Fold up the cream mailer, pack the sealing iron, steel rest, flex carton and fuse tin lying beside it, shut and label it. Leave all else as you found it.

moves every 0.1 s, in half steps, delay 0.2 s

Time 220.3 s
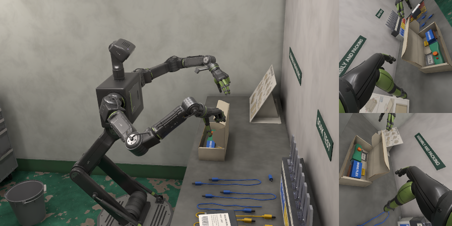C524 R538685625536593502561475575096t515488623i524606624m507607625r491540566l479539560e445683594 L565683743532593482479525594096t515512623i524394624m507394625r490460566l478461559e490659821

R535516547521498512500 L512518442486500520500e532508460
R535516547521498512500 L512518442486500520500e534506456
R533514547521500510500 L508514443486500520500
R529516545521500510500 L506516445486498520500
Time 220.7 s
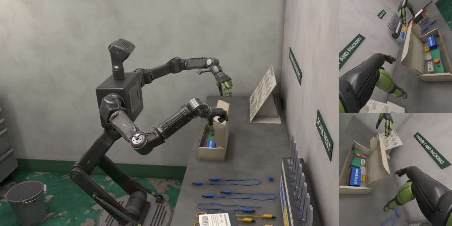C524 R542687631531595510562472573096t515488623i524606624m507607625r491540566l479539560e452684598 L566685736524594477477529593096t515512623i524394624m507394625r490460566l478461559e495660815

R525522542517500508500 L505524451488498515500
R520536536513500507500 L502536460491500511500
R513548527 L499546470
R504550522 L494548479498500502500
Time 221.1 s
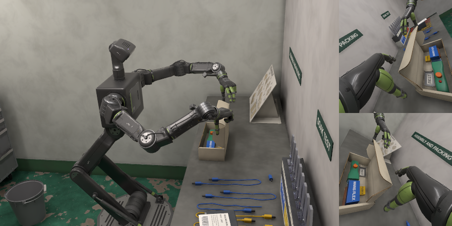C524 R550692642523594526564465568096t515488623i524606624m507607625r491540566l479539560e459687605 L568690723509594467471534589096t515512623i524394624m507394625r490460566l478461559e501663806

R495530525500502500500 L484530478498498500500
R489506531502504502500 L477508474500496500500e500494500
R490496533500506500500 L477498474500494500500
R491498533500504498500 L477496474498496498500
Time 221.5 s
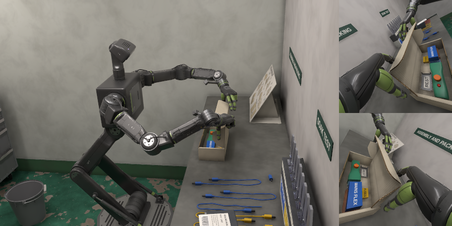C524 R552702649521593530566464566096t515488623i524606624m507607625r491540566l479539560e459692608 L567700716505593464469536588096t515512623i524394624m507394625r490460566l478461559e502668804

R480502524500500486500e479516490 L470502485495502488500
R465506514501496474500 L460506502489506475500
R454510507501494468500 L455510509487506469500t501498501r499500501
R455514509498492466500 L455514511487506469500
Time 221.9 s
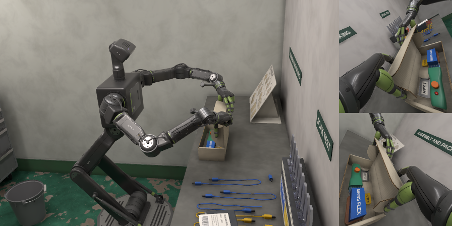C524 R550702655525592530566461565096t515487623i524606624m507607625r491540566l479539560e457695607 L562700711509592462469539587096t515513622i524394624m507394625r490460566l478461559e501667806

R460518506498492466500t500502500 L457518511487508469500
R462522506498492466500 L461522510487510469500
R464526506496492466500i500499500 L463526508489510469500
R466528506496492466500t501502501 L465530508491508469500
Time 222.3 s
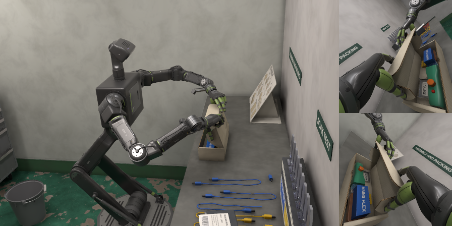C524 R541705657546583530550447569096t514487623i524607624m507607625r491540566l479539560e444704603 L554703713528583453485553584096t514512623i524394624m507394625r490460566l478461559e493674816

R468532505497490468500i500498501r499500500 L467532508490510467500t502499500
R472530505495490470500 L471532507491510469500
R482518502496494480500t501500500 L482520504494506483500r501500500
Ri500497501 L494506501497502494500
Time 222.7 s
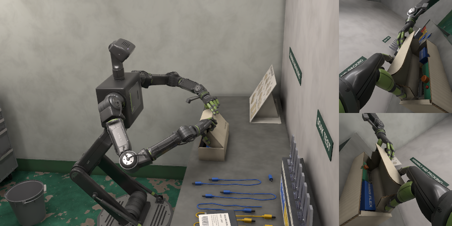C524 R535711659564570532531439573096t515489623i523607624m507607625r490540566l479539560e432713603 L547709714543571444504560580096t515512623i524393624m507394625r490460566l478461559e485687821

hold
Ri501497501 Li500502500
R498500500t501500500i501497501 Li500502501
Rt501500499 Lt501499500
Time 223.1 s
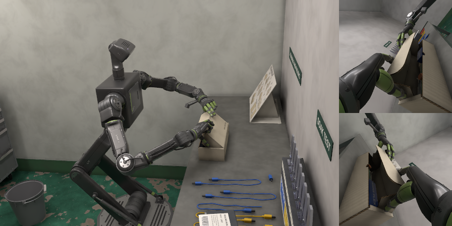C524 R533713659569565532523439575096t515488623i523606624m507607625r490540566l479539560e428716605 L545711715547565441512562578096t515512623i524393624m507394625r490460566l478461559e482693821

L496496500
Rt501499499 Lt501498500
Rt501498499 Lt501496500i500503500
Rt500497499
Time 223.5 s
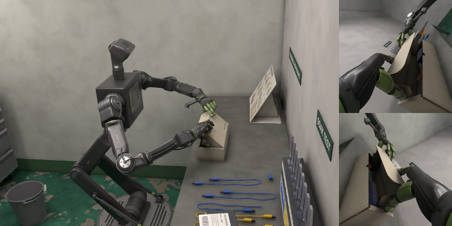C524 R533713659568566532524439575096t515487622i524606624m507607625r490540566l479539560e428716605 L545711715547565441511562578096t516512623i524393624m507394625r490460566l478461559e482693822

Rt500497499 Lt501497501
hold
Rt500499500i500497501 Lt500499501i500504502
Ri500496501 Li500506502
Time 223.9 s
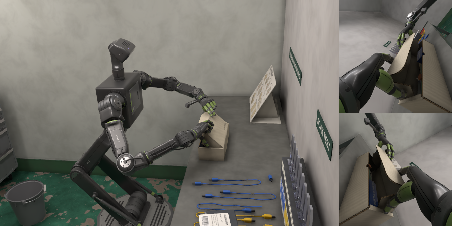C524 R533713659568566532523439575096t515484620i524606624m507607625r490540566l479539560e428716605 L545711715547565441511562578096t516510623i524396624m507394625r490460566l478461559e481693822

Lt500498500
Ri500496501 L498498500
Rt500501500i500496501 Li500504501
R493486489502502502500i500495501 L496496498506500503500t499498500i500505501
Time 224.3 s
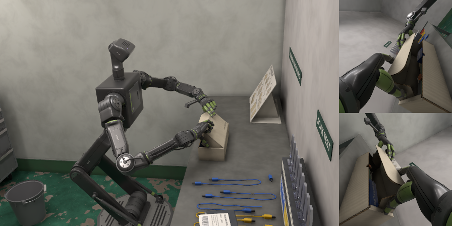C524 R533713659568566532524439575096t515483620i524604624m507607625r490540566l479539560e428716605 L545711715547565441511562578096t516510623i523399625m507394625r490460566l478461559e481693822

R484462467503504506500i500494501e487472469 L496490496515500510500t499498501i500506502e529436505
R480446460507510511500t500502502i500500501 L495486494522498516500i500506502e536414500
R485450471510516519500t500503502i500505499 L496484496524498518500i500505501
R491460487513520525500t500503502i500506499 L496486496526498519500
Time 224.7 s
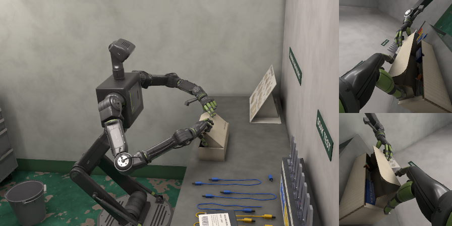C524 R531708655567567531528438574096t515484620i523598626m507607625r490540566l479539560e427713602 L544710715544572446508557582096t515509623i523401626m507394625r490460566l478461559e484687822

R493466495515520529500i500504499 L496488496526498519500t500499499i501502500
R494468497515520529500 L496486496524498518500
R494468497513520529500 L496486496524498518500t501500500
R492470503513522525500 L495486494524498520500
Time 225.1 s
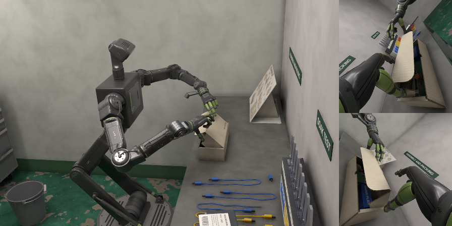C524 R529700652558576529550439562096t515487623i524604625m507607625r490540566l479539560e426704595 L544707714534586462499541591094t515508623i522404626m507394625r490460566l478461559e491671820

R490472519514526521500e517500504 L495486494524498520500
R486478542513528511500e520522518 L495486494526498517500t500501500e524462465
R483488568510532499500e527552541 L495486494526498517500t500503500i502500500e524462461
R487494586509532489500e538578568 L495486494524498520500e524468459
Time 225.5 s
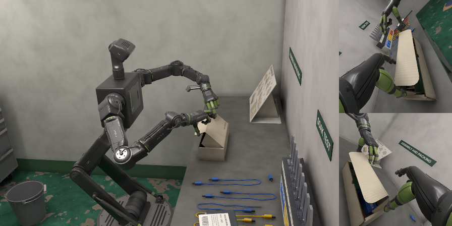C524 R527695653550582528568443547096t515488623i524606624m507607625r490540566l479539560e429700594 L543705714523595477493526596094t516509623i522405627m507394625r490460566l478461559e496663814

R500496591506530483500e548586593 L495488494524498520500t500502500i503499500
R512500589504526483500 L495488494524498520500
R518502589504524485500 L493488495524500518500
R516508573503518488500 L491488495518500514500
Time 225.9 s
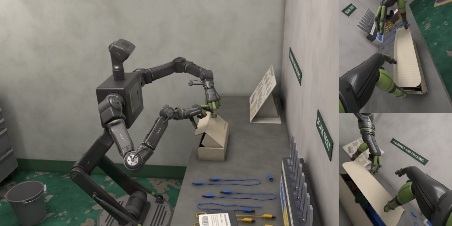C524 R526694670560577521572436526096t515488623i524606624m507607625r490540566l479539560e437715608 L543703714509599496488505599096t515512623i522405627m507394625r490460566l478461559e501656806

R514518535501510492500 L494494497509500509500
R511528505 L494498497502502504500
R511532493
R515534492
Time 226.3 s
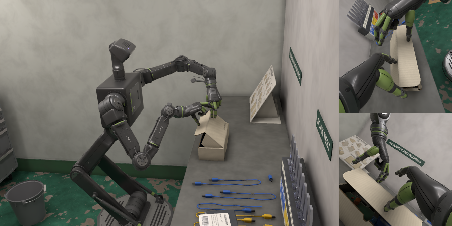C524 R531697684569571515569429514096t515487623i524606624m507607625r490540566l479539560e443726627 L542701714499600509487491599096t515512623i523403626m507394625r490460566l478461559e504652798

R521534492 L496500498
R523532493 L494502499
R525526493 Li500496499
R525524493 L494504501i499492498
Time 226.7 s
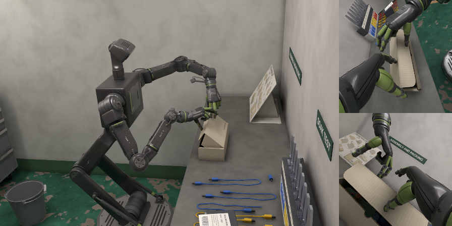C524 R535704683569571515569429514096t516488623i524606624m507607625r490540566l479539560e439728627 L541702714499600509488491599096t515512623i525404627m507394625r490460566l478461559e504652798

R519526494 L488510503i499491498
R510526495 L484514504
R502524498t497503501 L484514502
R500524498 L484516502
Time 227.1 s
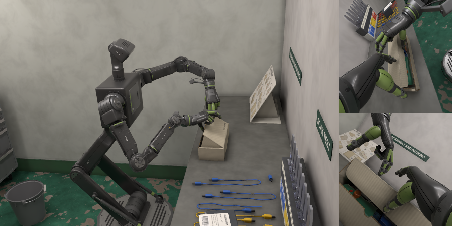C524 R539710682569571515570430515096t517485622i524606624m507607625r490540566l479539560e439728628 L539704714499600509488491599096t515512623i524395625m507394625r490460566l478461559e504653799

R496524498t497504501 L484518504
R494520499t497504501 L486516503
R492518499t497504501 L488514501
R488504499t497503501 L492510501
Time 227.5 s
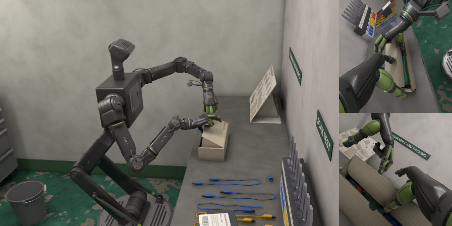C524 R538715682569571515570430515096t516487623i524606624m507607625r490540566l479539560e436730629 L537707715499600509488491599096t515512623i523394624m507394625r490460566l478461559e503654801

R482484500
R474472501
R466472500e493496487
R457476497
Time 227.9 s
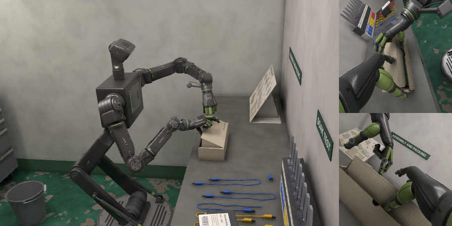C524 R536715682569571514570430515096t514489623i524606624m507607625r490540566l479539560e433732629 L536709715499600508488492599096t515512623i523394624m507394625r490460566l478461559e503655802

R457480497
R466486498t501499500
Rt502498499
R496496500 Li502501500
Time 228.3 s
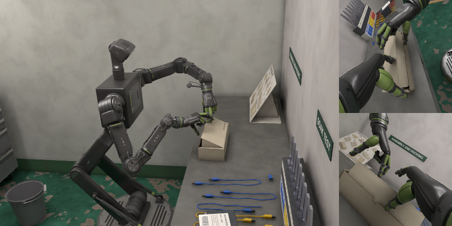C524 R528710682569571515569429515096t513490623i524606624m507607625r490540566l479539560e430731626 L536709715499600508488492599096t515512623i523394624m507394625r490460566l478461559e502655802

R498498500
hold
Li502500500
L492508501
L488518503
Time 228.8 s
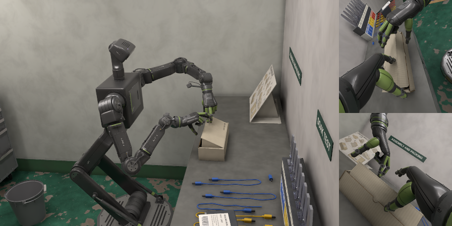C524 R526710682569571515569429515096t515488623i524606624m507607625r490540566l479539560e429732626 L536709715499600508488492599096t516512623i523395624m507394625r490460566l478461559e502655802

L487524505
L487526505
L488528503e500502500
L490528501i502500500e502506498
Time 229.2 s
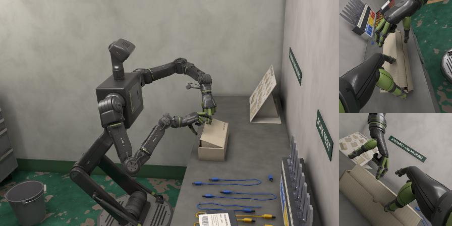C524 R526710682569571515569429515096t515488623i524606624m507607625r490540566l479539560e429732626 L535712716499600508487492599096t516512623i523395624m507394625r490460566l478461559e502657803

L490526501e502508498
L492528503
L494528503
L496528500i499498499
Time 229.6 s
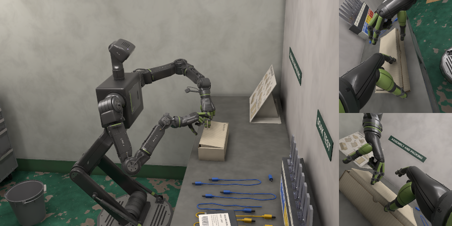C524 R526710682569571515569429515096t515488623i524606624m507607625r490540566l479539560e429732626 L533718716499600508487492599096t515512623i525396625m506394625r490460566l478461559e502658804

L496520500m501501501
L496512500
hold
hold
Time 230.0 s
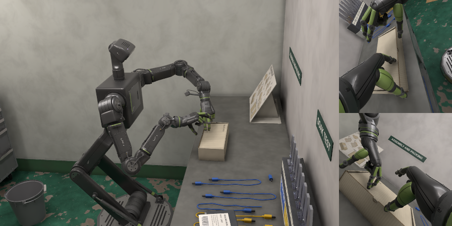C524 R526710682569571515569429515096t515488623i524606624m507607625r490540566l479539560e429732626 L533722716499600507488493599096t515512623i524398625m506394624r490460566l478461559e502660804

L496514500
L496516500
L496516502m501499502
hold
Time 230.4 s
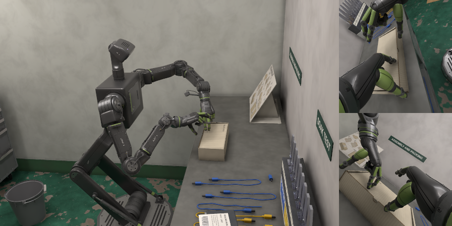C524 R526710682569571515569429515096t515488623i524606624m507607625r490540566l479539560e429732626 L533722716500600506487494599096t515512623i524398626m506395625r490460566l478461559e502660804

hold
Lm502498501
hold
hold
hold
R500498498
Lm501497501
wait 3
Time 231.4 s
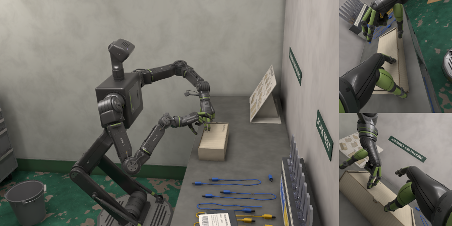C524 R526709682569571515569429515096t515488623i524606624m507607625r490540566l479539560e429732626 L533722716501600505487495599096t515512623i524398626m506394626r490460566l478461559e502661805

Lm501497500
hold
hold
hold
Lm501496501
hold
hold
Lm501496500
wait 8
R487496455501506508500t500516502i500487501m500490500 L496508500
R474494410500512514500t500519502i500485501m500488500 L496502500
R469494395500514516500i500487500m500488500 L496494496
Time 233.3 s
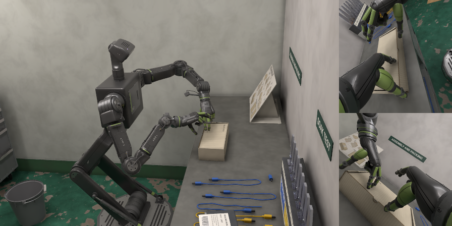C524 R526709681569571514570430514096t515488623i524605624m507606625r490540566l479539560e429732626 L533722716500600505487495599096t515512623i524398626m506393625r490460566l478461559e502661805

R469494395502514516500t500512500i500489500m500488500e462454426 L498488496
R469492397500514516500t500512500i500488500m500488500e458446424 L500484498
R469490399500512516500t500513500i500487500m500488500e454444431 L502480500m499502500
R469492401500512518500t500511500i500488500m500488500e451440437 L506482499m499503500
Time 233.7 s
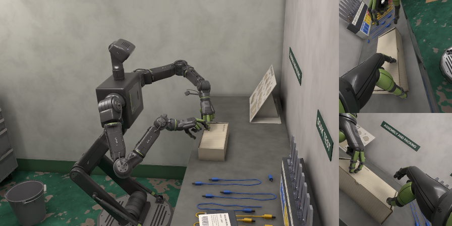C524 R520709661562578509578438507068t515507625i524589625m506592625r490540566l479539560e422724611 L533721716499600508488492599096t515512623i524398626m507390625r490460566l478461559e502660804

R469494399500514518500t500509500i500489500m500488500e447434441 L510486499
R469492397500516516500t500502500i500495500m500489500e444428446 L512488499500498500500
R469494399500514516500t500502500i500496500m500495500 L512490499
R469492399500514516500t500500499i500499500m499500500 L512490499
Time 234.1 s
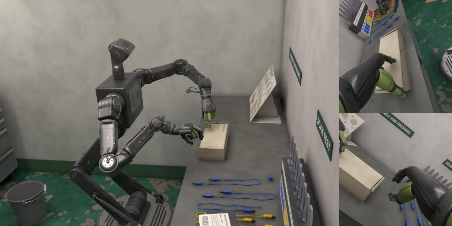C524 R512707636550586502586450498036t515522625i524571625m506575625r490540566l479539560e410710597 L535717716499600509488491599096t515512623i524398626m506393625r490460566l478461559e502658803

R469492397500514516500t500505499i500496499m500499499r500500499l500501499 L514492500502498500500
R469492399500514516500t500502500i500499500m500498500l500501500e449428477 L514494500
R469492399500514516500t500503500i500499500m500498500e457448489 L514494499
R469492401500514516500t501506499i500497500m500496500r500500498l500500498e466476498 L514494498
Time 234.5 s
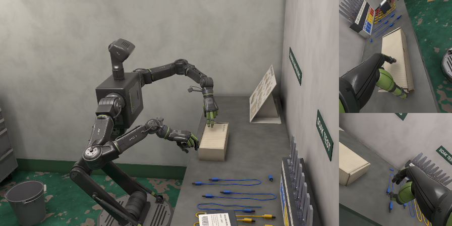C524 R505706613539592498591461489030t515524624i523568625m506571625r490540566l479539559e397692587 L538716715498600510486490599096t515512623i524398626m506393625r490460566l478461559e503658801

R469492401500514514500t500499500i500501500m500499500r500500501l500499500 L514494500500498500500
R477494400499512506500r500500501 L514494500
R485498397496512498500l501500501 L514494500500498500500
R491502396495512492500 L514496500
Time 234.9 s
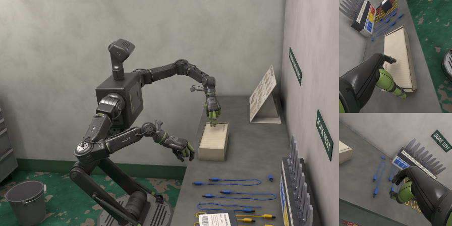C524 R499705591529596495593471480026t515527624i524568625m506568625r490540565l478539559e389686586 L541715715498600510485490598096t515512623i524398626m506393625r490460566l478461559e504658799

R497504398493512487500m500501500 L514496500500498498500
R499506400492512483500 L514494499
R501504399492510481500 L516492500500498500500
R501504397492510483500e504506502 L516494500
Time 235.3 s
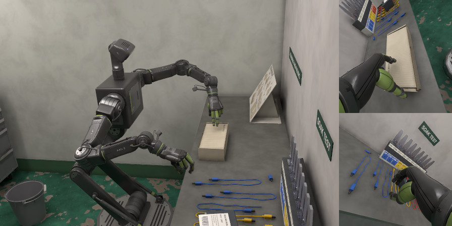C524 R497705570533594490590465474030t515524624i524569625m506569625r490540566l479539559e387692589 L544714714498599510484490598096t515512623i524398626m506393625r490460566l478461559e505658798

R501506399492512483500e510498497 L514494500500498500500
R501504399492512481500e515496494 L514494500
R499504400492510481500 L514494500
R501504399492510483500 L514494500500498500500
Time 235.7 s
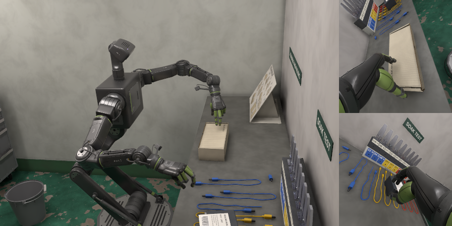C524 R499707543546587481581450469030t515524624i524569625m506570625r490540566l479539559e388693589 L548713714498599510483490598096t515512623i524398626m506393625r490460566l478461559e506658795

R503504399492512483500 L514494500
R503504399492512483500 L514494500
R506504409492510483500 L514496500500498500500
R507500449
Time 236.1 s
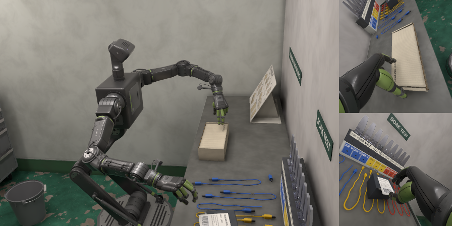C524 R499708519555579473571438465030t515524624i524569625m506570625r490540566l479539559e396694588 L552712713498599510482490598096t515512623i524398626m506393625r490460566l478461559e507658793

hold
R498494504
hold
hold
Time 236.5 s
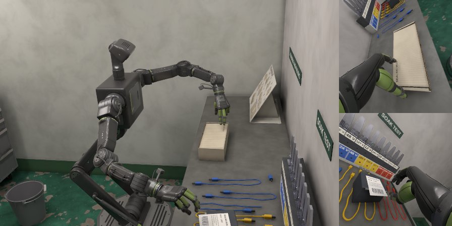C524 R500709509559575469566434465030t515524624i524569625m506570625r490540566l479539559e408698589 L553712713497599510481489598096t515512623i524398626m506393625r490460566l478461559e507658792

L500498500
R500496504
R499494506
R497494506
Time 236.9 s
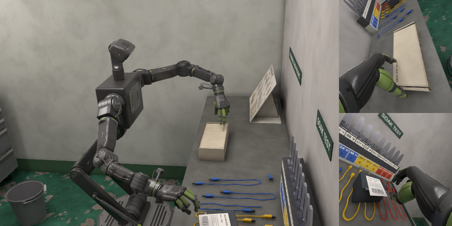C524 R500709509559575469566434465030t515524624i524569625m506570625r490540566l479539559e408698589 L553712713498599510481490598096t515512623i524398626m506393625r490460566l478461559e507658792

hold
hold
hold
B500498500
B501488500
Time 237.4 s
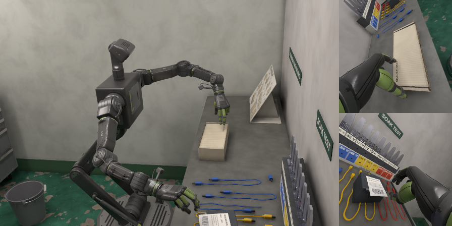C524 R500708510559575469566434465030t515524624i524569625m506570625r490540566l479539559e407698589 L553712713498599510481490598096t515512623i524398626m506393625r490460566l478461559e507658792

B503474500
R497502494500500498500 B505464500
R497508488 B505461500
B504466500
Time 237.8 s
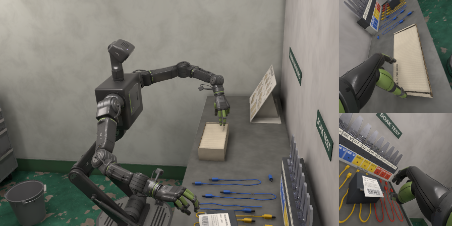C524 R499707504559574468566433465030t515524624i524569625m506570625r490540566l479539559e407698584 L553712707498600509481490598096t515512623i524398626m506393625r490460566l478461559e506658787

B503479500
hold
hold
hold
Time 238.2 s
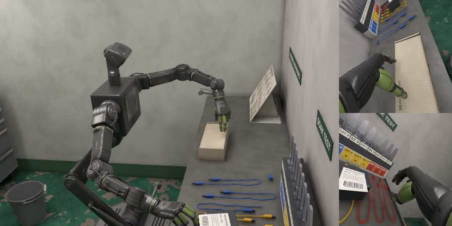C524 R497710488559574469565433464030t515524624i524569625m506570625r490540566l479539559e405698569 L551712691498599511481489598096t515512623i524398626m506393625r490460566l478461559e505658772

hold
hold
hold
hold
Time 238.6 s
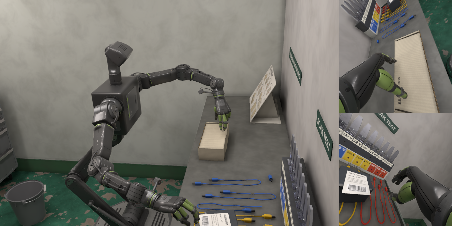C524 R498708491559574468566433465030t515524624i524569625m506570625r490540566l479539559e406698570 L551712695498599510481490598096t515512623i524398626m506393625r490460566l478461559e505658773

hold
hold
hold
R500514522495494488500
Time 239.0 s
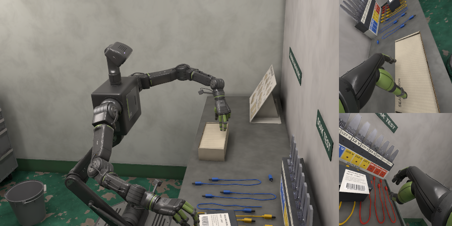C524 R498708490559574469565433465030t515524624i524569625m506570625r490540566l479539559e406698570 L551712694498599510481490598096t515512623i524398626m506393625r490460566l478461559e505658773

R501528542491490477500
R499536548489490473500
R499530546489490473500
R501532548489490473500
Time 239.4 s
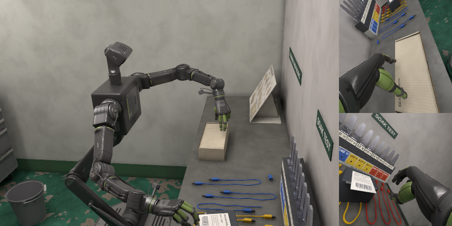C524 R498712496568566469559425471030t515524624i524569625m506570625r490540566l479539559e406706574 L551712694498599510481490598096t515512623i524398626m506393625r490460566l478461559e505658773

R501532548487490473500
R505534548487490473500
R511530543489490475500
R527524529492492483500
